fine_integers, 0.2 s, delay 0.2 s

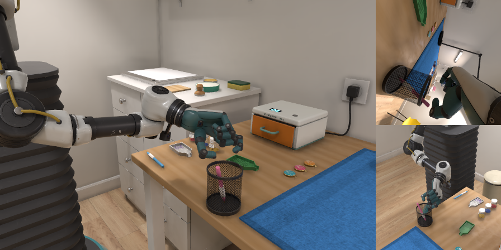R 368 -591 128, -23 -88 -42, 96 -27 3, 26, tips 16 19 107, 17 75 108, 6 43 73, -10 41 63, -21 39 58. Camera -38 -995 404, 56 76 -34, 80 -60 -1
36819,-59080,12750,17588,13107,-10993,2560,1644,1871,10717,1657,7533,10761,630,4329,7257,-958,4144,6273,-2100,3853,5759

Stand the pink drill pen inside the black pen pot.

37716,-55816,18556,17588,13095,-11002,2605,1615,1777,10670,1659,7602,10738,630,4349,7403,-1008,4146,6466,-2097,3871,5896
